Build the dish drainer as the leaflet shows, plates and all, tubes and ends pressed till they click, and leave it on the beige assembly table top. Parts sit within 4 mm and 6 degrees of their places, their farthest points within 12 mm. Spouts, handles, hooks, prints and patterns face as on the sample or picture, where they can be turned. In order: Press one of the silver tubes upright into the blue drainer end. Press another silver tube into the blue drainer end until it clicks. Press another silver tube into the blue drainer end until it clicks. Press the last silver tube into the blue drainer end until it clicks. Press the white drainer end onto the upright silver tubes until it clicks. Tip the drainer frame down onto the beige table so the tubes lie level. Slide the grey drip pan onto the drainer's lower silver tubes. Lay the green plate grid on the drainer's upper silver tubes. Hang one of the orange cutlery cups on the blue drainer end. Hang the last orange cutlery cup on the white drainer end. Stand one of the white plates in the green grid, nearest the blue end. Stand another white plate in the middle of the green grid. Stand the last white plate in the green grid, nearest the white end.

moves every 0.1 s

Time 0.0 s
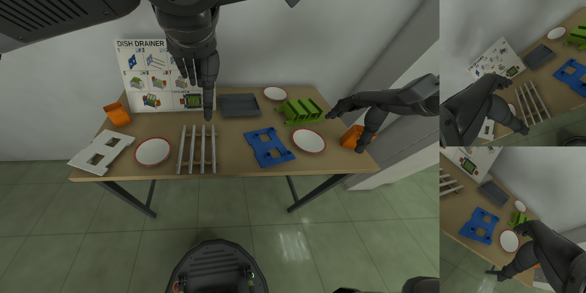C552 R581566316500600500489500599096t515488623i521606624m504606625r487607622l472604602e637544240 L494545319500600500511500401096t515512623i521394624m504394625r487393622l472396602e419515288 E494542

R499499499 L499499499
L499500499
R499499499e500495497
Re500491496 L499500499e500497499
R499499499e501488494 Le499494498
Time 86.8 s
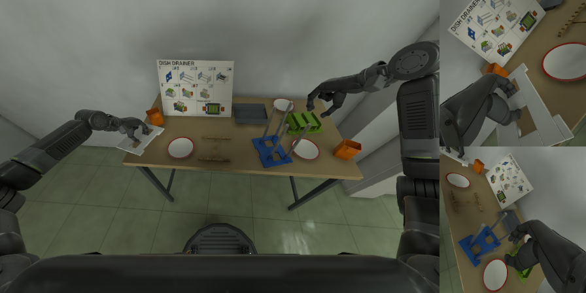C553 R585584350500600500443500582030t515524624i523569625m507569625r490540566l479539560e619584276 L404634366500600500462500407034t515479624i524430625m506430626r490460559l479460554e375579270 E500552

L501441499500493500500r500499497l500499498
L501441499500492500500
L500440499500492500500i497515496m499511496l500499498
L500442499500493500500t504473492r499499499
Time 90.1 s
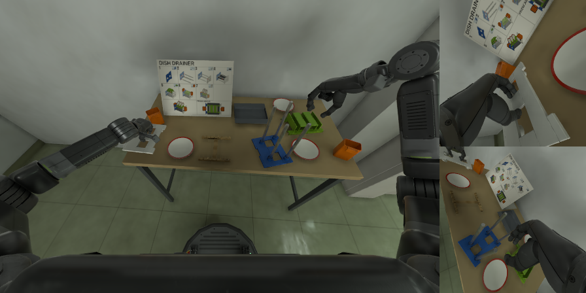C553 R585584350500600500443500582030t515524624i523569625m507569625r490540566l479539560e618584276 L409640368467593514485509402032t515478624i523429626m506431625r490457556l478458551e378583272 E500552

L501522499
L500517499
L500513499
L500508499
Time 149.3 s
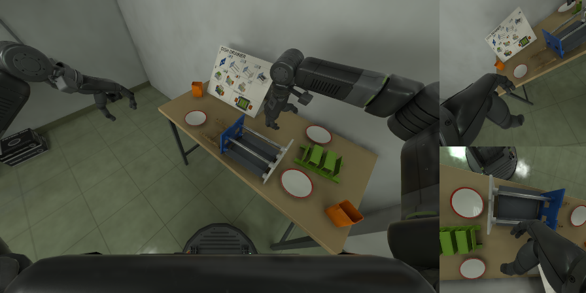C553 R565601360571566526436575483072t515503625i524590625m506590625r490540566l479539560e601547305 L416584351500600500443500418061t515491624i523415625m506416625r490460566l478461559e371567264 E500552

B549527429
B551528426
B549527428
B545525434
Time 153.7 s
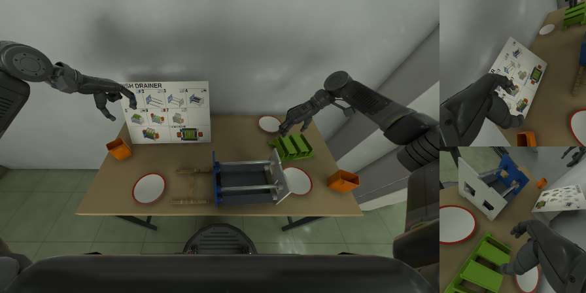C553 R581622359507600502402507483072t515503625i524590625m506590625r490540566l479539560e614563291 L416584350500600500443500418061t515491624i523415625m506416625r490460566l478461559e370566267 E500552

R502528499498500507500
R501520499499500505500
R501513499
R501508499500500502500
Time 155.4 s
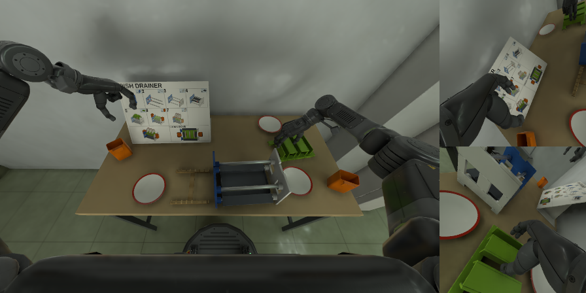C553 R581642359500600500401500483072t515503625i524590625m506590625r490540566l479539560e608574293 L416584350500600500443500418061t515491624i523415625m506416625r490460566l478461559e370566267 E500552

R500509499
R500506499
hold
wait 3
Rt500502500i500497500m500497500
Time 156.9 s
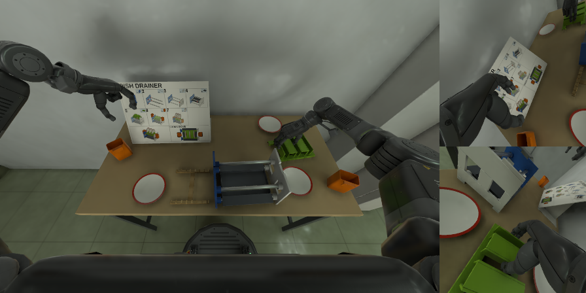C553 R581645359500600500401500483060t515508625i523583625m506583625r490540565l479539559e607576294 L416584350500600500443500418061t515491624i523415625m506416625r490460566l478461559e370566267 E500552

Rt501519499i500492500m500493499r500500497l501500497
R500498499t501518498i500490499m500491498r500500497l501500497
R500492499m500490498r500500497e503493500
R500483499i499490499r500500497l500500498
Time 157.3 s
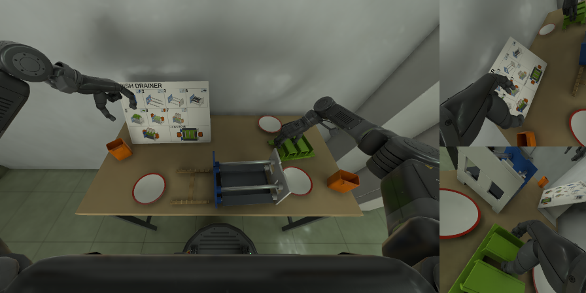C553 R581643359500600500401500483059t515509624i524582625m506583625r490540561l479539555e607575294 L416584350500600500443500418061t515491624i523415625m506416625r490460566l478461559e370566267 E500552

R500470498r500500497l500500498
R497459497
R495449495500501500500r500501497l500501498
R492445494
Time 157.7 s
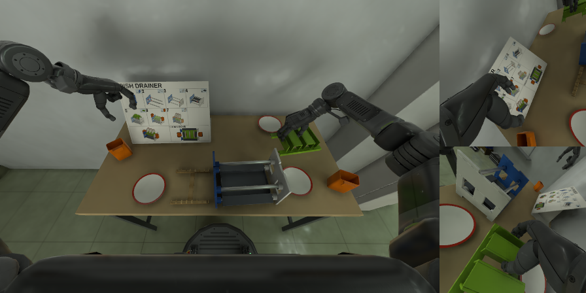C553 R580626358500600500401500484059t515508624i524582625m506582625r490541558l479540553e613568291 L416584350500600500443500418061t515491624i523415625m506416625r490460566l478461559e370566267 E500552

R490445492500501500500e513476492
R487446490r499501499l500501499
R485447487500501500500
R481448485
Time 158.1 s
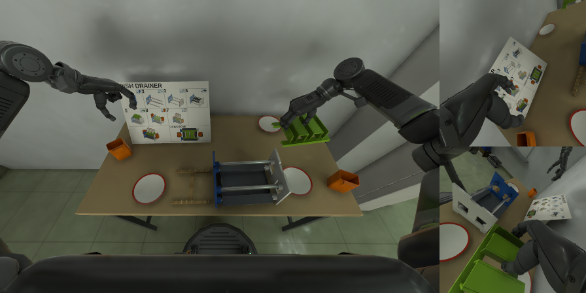C553 R574604354500600501401500485059t515508624i524582625m506582625r490542557l478541552e618560288 L416584350500600500443500418061t515491624i523415625m506416625r490460566l478461559e370566267 E500552

R478451483499501500500t500518499r500501499l500501499
R474453481e505482495
R470458477500502500500
R467462475
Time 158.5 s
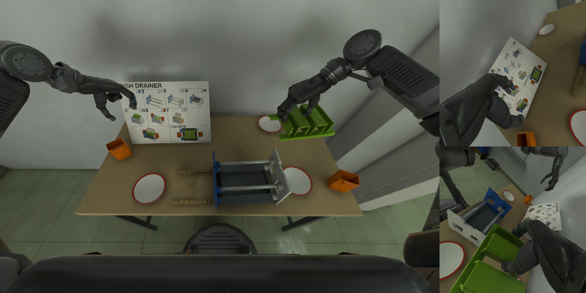C553 R563586346501600501401501487059t514508625i524582625m506582625r490542556l478542551e620553286 L416584350500600500443500418061t515491624i523415625m506416625r490460566l478461559e370566267 E500552

R464467473
R462473471499501501500
R458481468499502501500
R457488468500502500500e498491502
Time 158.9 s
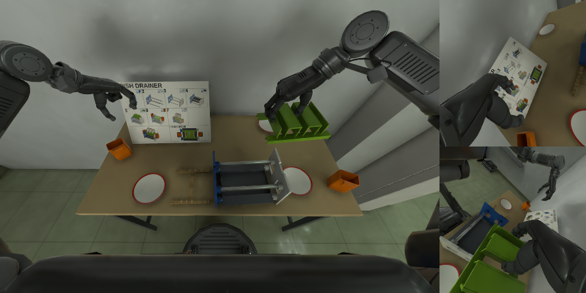C553 R546577334500600500401500489059t514508625i524582625m506582625r490542556l478542551e620549286 L416584350500600500443500418061t515491624i523415625m506416625r490460566l478461559e370566268 E500552

R456497467500502500500
R457504467
R458515468499502501500
R461523471
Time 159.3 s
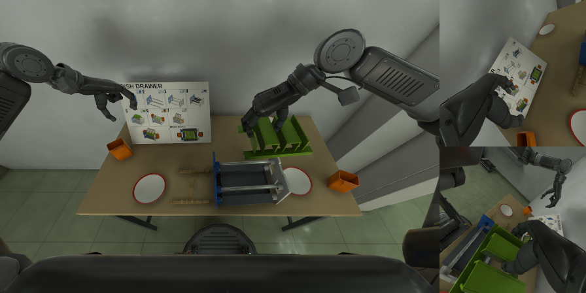C553 R531579323501600500400501491059t514508625i524582625m506582625r490542556l478542551e618549289 L416585350500600500443500418061t515491624i523415625m506416625r490460566l478461559e371567268 E500552

R467531474500502500500
R472535478e494509508
R480535484
R487531489500501501500
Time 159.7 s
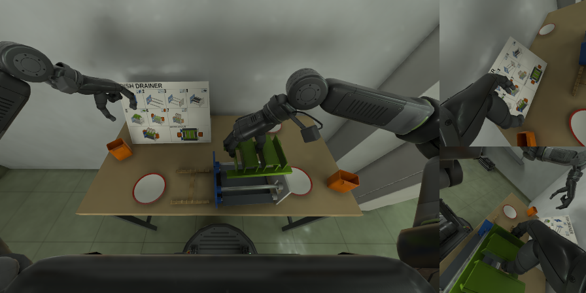C553 R518595314501600500400501493059t514508625i524582625m506582625r490542556l478542551e615552292 L416585350500600500443500418061t515491624i523415625m506416625r490460566l478461559e371566268 E500552

R493525493
R496517495
R498512496
R499507498
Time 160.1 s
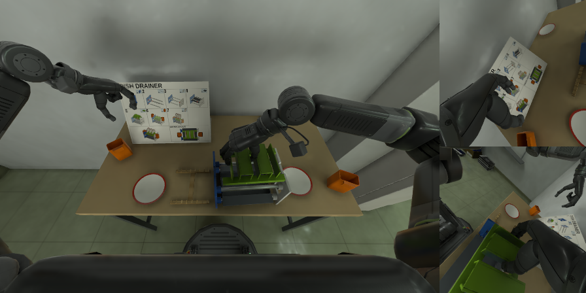C553 R516602312500600500400500494059t514508625i524582625m506582625r490542556l478542551e614557293 L416585350500600500443500418061t515491624i523415625m506416625r490460566l478461559e371566268 E500552

R500503499
hold
hold
hold
R500507499
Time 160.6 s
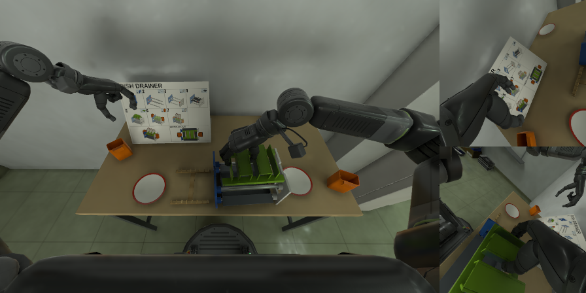C553 R516603312500600500400500494059t514508625i524582625m506582625r490542556l478542551e614557293 L416585350500600500443500418061t515491624i523415625m506416625r490460566l478461559e371566268 E500552

R500515499501501499500
R500522499t502519498i500492499m500492499r500501500
R500523499
R500521500
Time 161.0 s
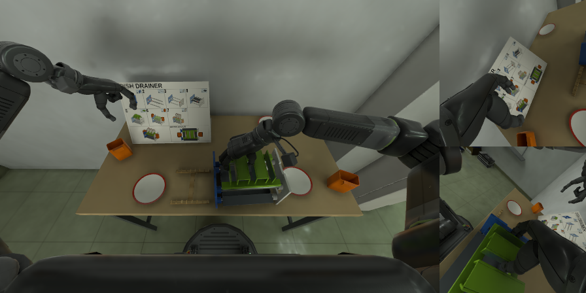C553 R515612312501600500400501495059t515509625i524583625m506583625r490543556l478542551e613561293 L416585350500600500443500418061t515491624i523415625m506416625r490460566l478461559e371566268 E500552

R501518500500500499500
R501514499
R501511499
R501508499e500501500
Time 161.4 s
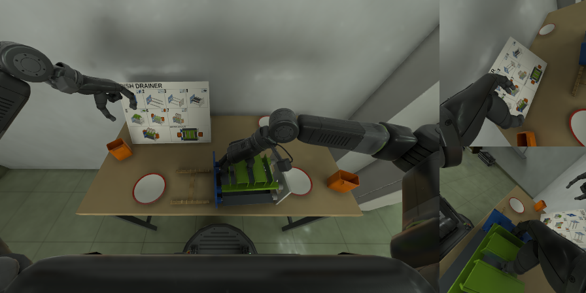C553 R516618312502600500400502495059t515509625i524583625m506583625r490543556l478542551e612564293 L416585350500600500443500418061t515491624i523415625m506416625r490460566l478461559e371566268 E500552

R502506499
R502503499
hold
hold
R501500499t501513499i499493500m499493499
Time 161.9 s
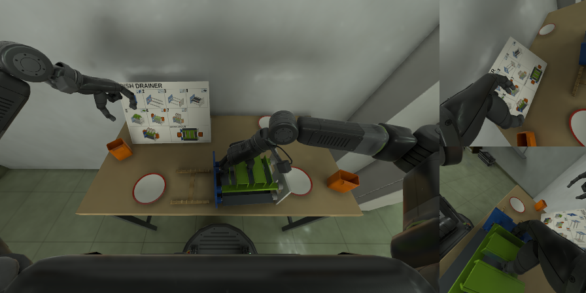C553 R516619312501600500400501495060t515508624i524583625m506583625r490543556l478542551e613564293 L416585350500600500443500418061t515491624i523415625m506416625r490460566l478461559e371566268 E500552

Rt500505500i500498500m500498500
R501501499t500499500i500501500m500501500
Rt500499500i500501500m500501500
Rt500499500i500502500m500502500
Rt500498500i500503500m500503500
Rt500496500i500505500m500505500r500499501l500499501
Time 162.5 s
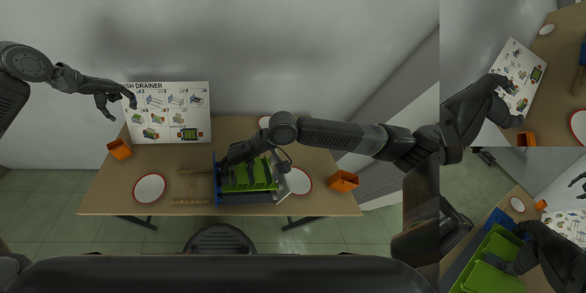C553 R516619312502600500400502495066t515506624i524586625m506586625r490543556l478542551e613564293 L416585350500600500443500418061t515491624i523415625m506416625r490460566l478461559e371566268 E500552

Rt500497500r500500503
Rt500499500r500499504l501498505
Rr500497505l501499504
Rr500498506
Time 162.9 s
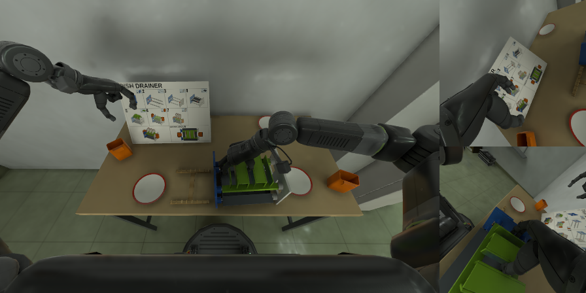C553 R516619312502600500400502495070t515504624i524589625m506589625r490541561l478540555e613564293 L416585350500600500443500418061t515491624i523415625m506416625r490460566l478461559e371566268 E500552

R500499500l501499503
R499499500r500501503
Rr500500502l500499503
R500498499
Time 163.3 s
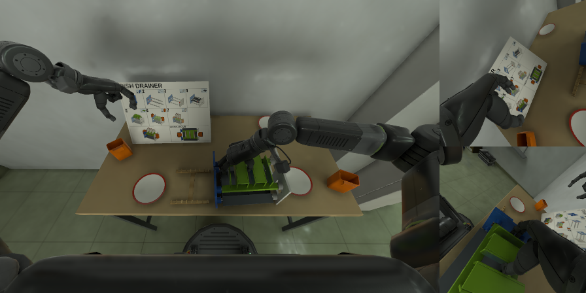C553 R515619312502600500400502495071t515504624i524589625m506589625r490540565l479538558e612564293 L416585350500600500443500418061t515491624i523415625m506416625r490460566l478461559e371566268 E500552

R501493499
R501486499l500501501
R501478499
R501474499
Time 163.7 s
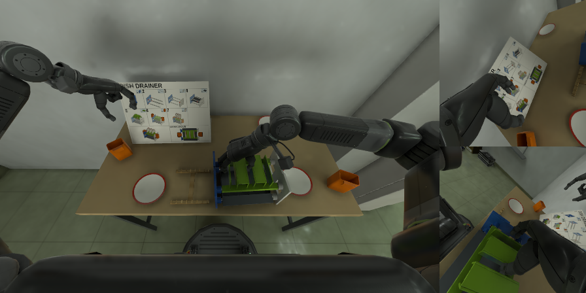C553 R515613312502600500400502495071t515504624i524589625m506589625r490540566l478539559e612562293 L416585350500600500443500418061t515491624i523415625m506416625r490460566l478461559e371566268 E500552

R500475499
R501481499
R501488499
hold
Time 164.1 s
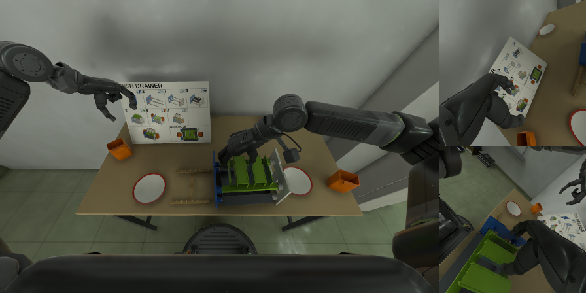C553 R515607312502600500400502495071t515504624i524589625m506589625r490540566l478539560e613559294 L416585350500600500443500418061t515491624i523415625m506416625r490460566l478461559e371566268 E500552

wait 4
R500500500
hold
hold
hold
R508497503500503500500 L496504499500501500500t500504500i500495500m500495500
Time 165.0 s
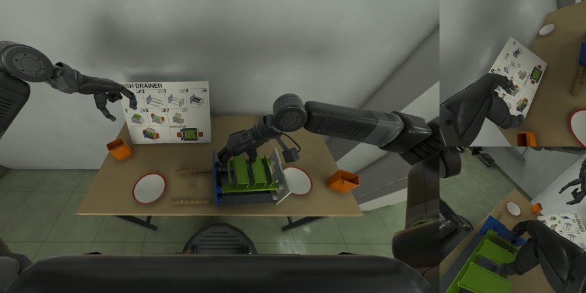C553 R515607312502600500400502495071t515504624i524589625m506589625r490540566l478539560e613559294 L416585350500600500443500418061t515491624i523415625m506416625r490460566l478461559e371566268 E500552

R517494507500507501500 L490511500500503500500t500510500i500489500m500489500
R529490514500512501500e522491478 L481520501500505500500t500512501i500488500m500488500
R538488519500515500500 L474526501500506500500
R544486523500518500500 L469532501500507500500
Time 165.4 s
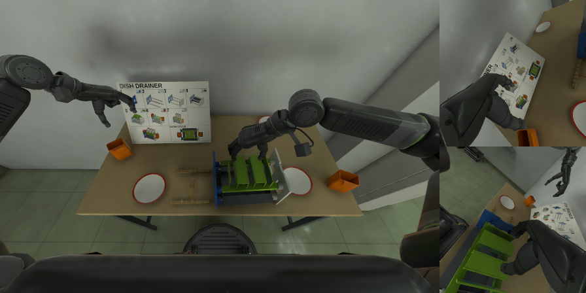C553 R525604318501600500400501510071t515504624i524589625m506589625r490540566l478539560e620556286 L409592351500600500438500422085t515503625i523403625m506404625r490460566l478461559e369567264 E500552

R547485524500519500500 L466535502501508500500
R548485524500520500500 L465537502501508500500
R548484525500520500500 L464536502500508500500
R548484525501520500500 L467535502500508501500
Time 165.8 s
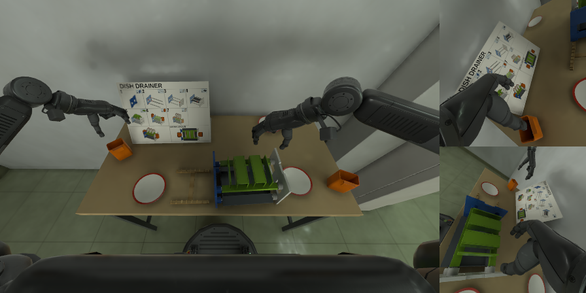C553 R544598328501600499407501537071t515504624i524589625m506589625r490540566l478539560e628554274 L394607352501600500429500429086t515504625i523402625m506403625r490460566l478461559e369571261 E500552

R548484525501519500500 L470532503500507501500
R548485525500519500500 L475527502500506501500
R547485525500519500500 L479521501501505500500
R546485524500519500500e506493486 L485515501501504500500
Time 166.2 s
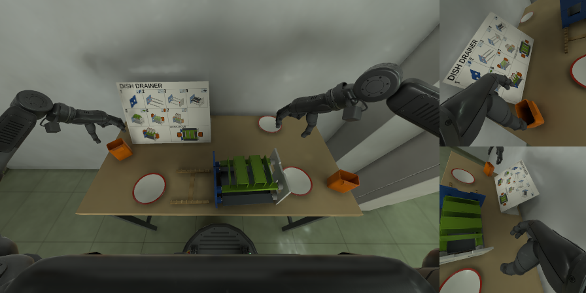C553 R564591338500600500421500561071t515504624i524589625m506589625r490540566l478539560e632552265 L383619353500600500423501436086t515504625i523402625m506403625r490460566l478461559e371575264 E500552

R544486523500518500500 L489511500500503500500
R538487520500516500500 L493507500
R531490516501513500500 L495504500500501501500
R523492512501510500500
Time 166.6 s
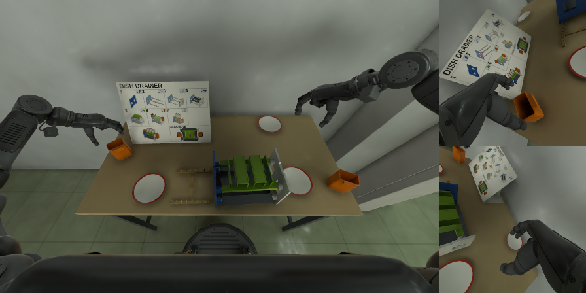C553 R580587347499600500436500577071t515504624i524589625m506589625r490540566l478539560e633550262 L380623353500600500421500438086t515504625i523402625m506403625r490460566l478461559e372576266 E500552

R517494508500507500500
R512496505500505500500
R507497503
hold
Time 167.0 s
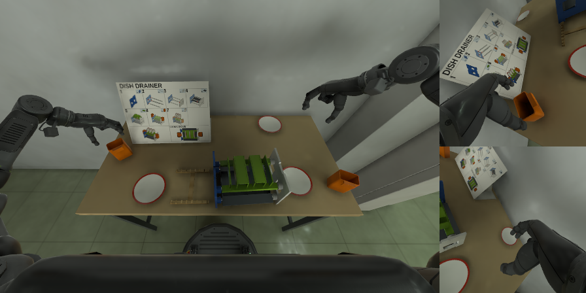C553 R585585349499600500442500582071t515504624i524589625m506589625r490540566l478539560e633550262 L379623353500600500421500438086t515504625i523402625m506403625r490460566l478461559e372576266 E500552

R501499500
hold
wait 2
L500507500
L500516500
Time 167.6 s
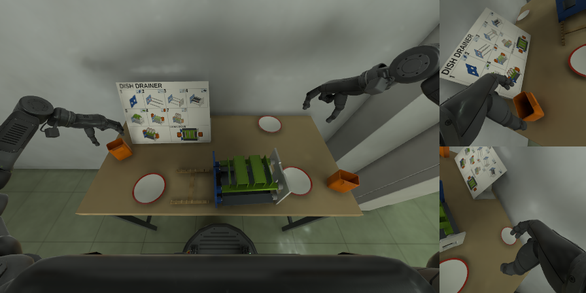C553 R585585350499600500442499582071t515504624i524589625m506589625r490540566l478539560e633550262 L379625354500600500421500438086t515504625i523402625m506403625r490460566l478461559e372576266 E500552

L500523499
L500524499500499500500
R500499499500501500500 L500520500
L501516500
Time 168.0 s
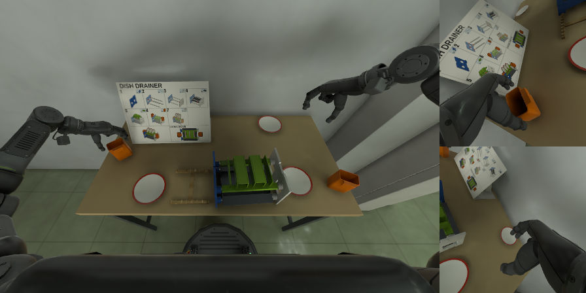C553 R585585349499600500443500582071t515504624i524589625m506589625r490540566l478539560e633550262 L379634354500600500422500438086t515504625i523402625m506403625r490460566l478461559e374580266 E500552

L501512500500500500500
L500511499
L500507499
hold
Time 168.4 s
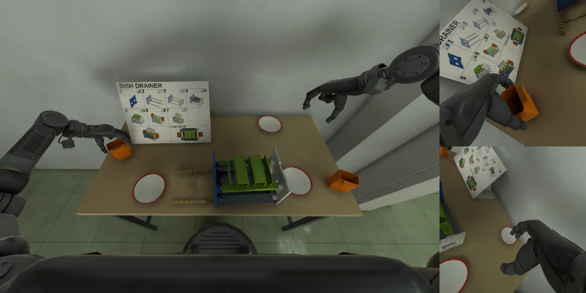C553 R585585349499600500443500582071t515504624i524589625m506589625r490540566l478539560e633550262 L379638353500600500422500438086t515504625i523402625m506403625r490460566l478461559e375582267 E500552

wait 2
Lt500497500i500505500m500505500
hold
Lt500497499i500505500m500505500
Lt500497499i500505500m500505500
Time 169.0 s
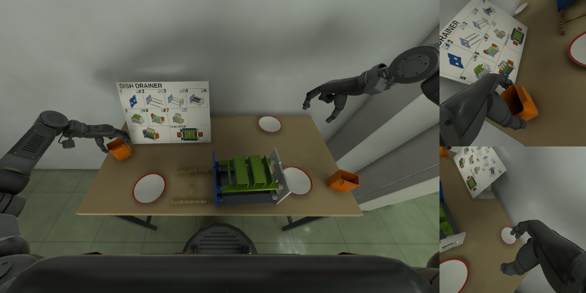C553 R585585349499600500443500582071t515504624i524589625m506589625r490540566l478539560e633550262 L379638353500600500422500438078t515501625i523407625m506408625r490460566l478461559e375582267 E500552

Lt500497500i500505500m500505500
Lt500494500i500505500m500505500
Lt500494500i500505500m500505500
Li500505500m500505500
Lt500499500i500501500m500501500
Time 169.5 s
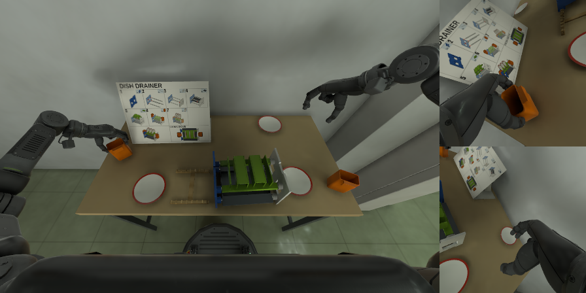C553 R585585349499600500443500582071t515504624i524589625m506589625r490540566l478539560e633550262 L379638353500600500422500438067t515497624i523414625m506414626r490460566l478461559e375582267 E500552

Lt500493500i500502500m500502499r500500499
Lt500486500i500505500m500504499r500500497l501499498
Lt501483500i500507500m500507499
L500495500t501485500r500500497l501499497
L500489500t501484500i499509500m500509499r500500497
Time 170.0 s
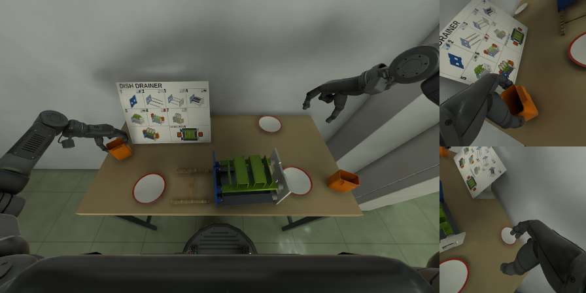C553 R585585349499600500443500582071t515504624i524589625m506589625r490540566l478539560e633550262 L379638354500600500422500438065t515494624i524414625m506414625r490460563l479460556e375582267 E500552

L500478499l500500498e494489497
L501468499500499500500r500500497l500500498e492485496
L500459499500496500500
L501455499500493499500r500499497l500499498
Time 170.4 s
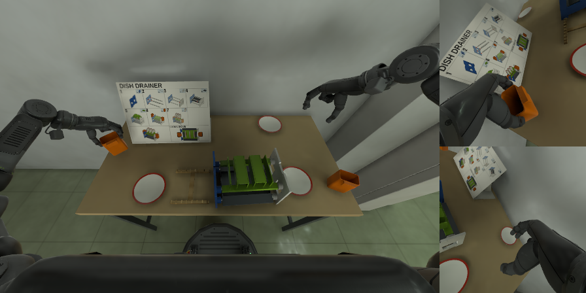C553 R585585349499600500443500582071t515504624i524589625m506589625r490540566l478539560e633550262 L379624353500600500424500435065t515495624i523415625m506415625r490460560l479460554e372577265 E500552

L500456499500492500500
L500463499500492500500r500499497l500499498
L500472500500494500500
L500479500500495500500
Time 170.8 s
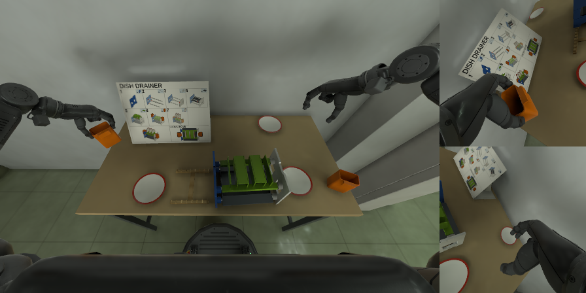C553 R585585350499600500443500582071t515504624i524589625m506589625r490540566l478539560e633550262 L379611354500600500431500428065t515495624i523415625m506415625r490459557l478459552e370571263 E500552

L500485500500497500500r500499499l500499499
L500489499500498500500
L501493499
L501496499500499500500
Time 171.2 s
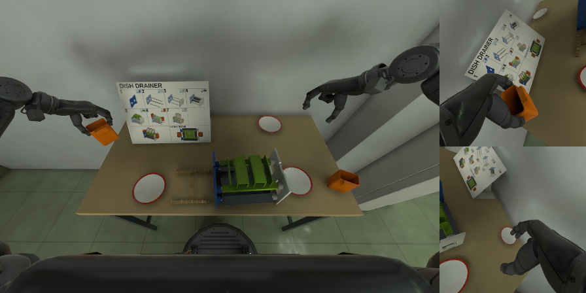C553 R585585349499600500443500582071t515504624i524589625m506589625r490540566l478539560e633550262 L379607353500600500433500426065t515495624i523415625m506415625r490458556l478458551e369570262 E500552

hold
hold
hold
B496495500
L500499500 B489487500
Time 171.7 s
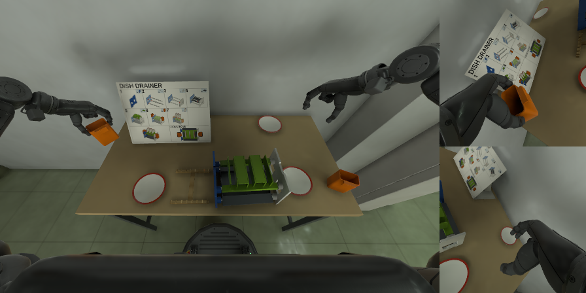C553 R585585349499600500443500582071t515504624i524589625m506589625r490540566l478539560e634550261 L380607353500600500433500425065t515495624i523415625m506415625r490458556l478458551e370570262 E500552

B480477500
B473469500
B466461500
B461455500
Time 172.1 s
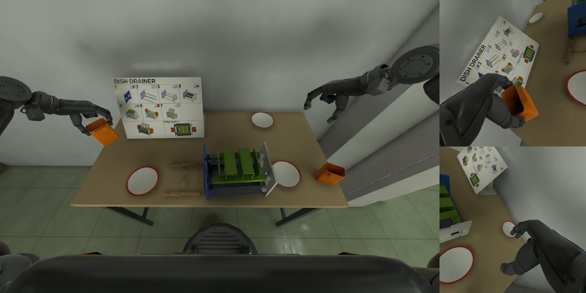C553 R586585349499600500443500582071t515504624i524589625m506589625r490540566l478539560e634550260 L380607353500600500433500425065t515495624i523415625m506415625r490458556l478458551e369569261 E500552

B457450500
B455448500
B456449500
B457450500
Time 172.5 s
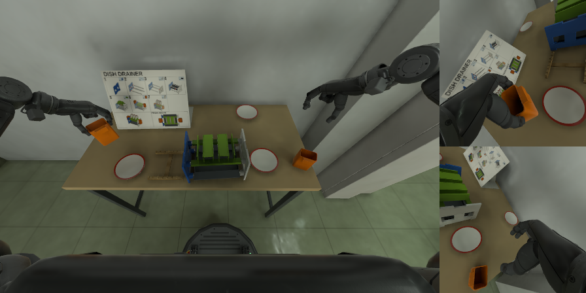C553 R585585350499600500443500582071t515504624i524589625m506589625r490540566l478539560e633550262 L379607354500600500433500426065t515495624i523415625m506415625r490458556l478458551e369570262 E500552

L499500500 B460453500
B464458500
B471467500
B478475500
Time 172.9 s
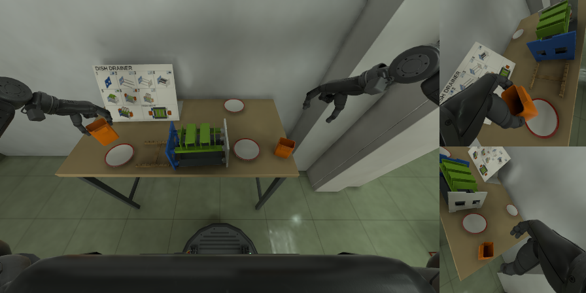C553 R585585350499600500443499582071t515504624i524589625m506589625r490540566l478539560e632550263 L379606354500600500433500425065t515495624i523415625m506415625r490458556l478458551e368570263 E500552

B486484500
B494493500
R498500503
hold
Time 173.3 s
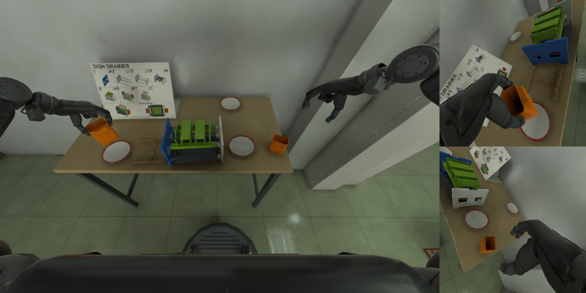C553 R585585350499600500443499582071t515504624i524589625m506589625r490540566l478539560e633550263 L379607354500600500433500425065t515495624i523415625m506415625r490458556l478458551e368570263 E500552

hold
hold
hold
hold
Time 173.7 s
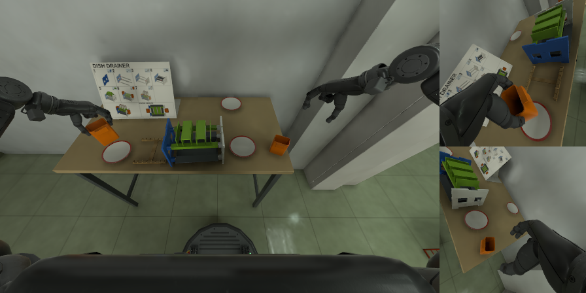C553 R585585350499600500443500582071t515504624i524589625m506589625r490540566l478539560e633550262 L379607354500600500433500426065t515495624i523415625m506415625r490458556l478458551e369570262 E500552

hold
hold
L506499502500497500500
L514498503500494500500
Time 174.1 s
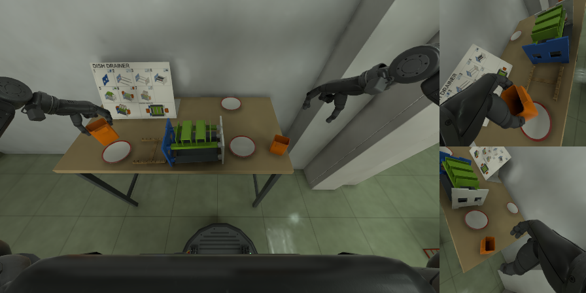C553 R585585350499600500443500582071t515504624i524589625m506589625r490540566l478539560e633550262 L380607354500600500434500425065t515495624i523415625m506415625r490458556l478458551e369570262 E500552

L525498504500490500500
L532498503500486500500
L539498503500484499500
L542498502501482499500
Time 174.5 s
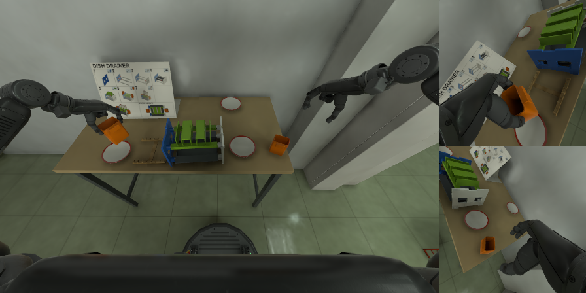C553 R585585350499600500443500582071t515504624i524589625m506589625r490540566l478539560e633550262 L392607356500600500449500414065t515495624i523415625m506415625r490458556l478458551e368570260 E500552

L543499502500481499500
L542500502500481500500
L541502503500482500500
L541504502500482499500
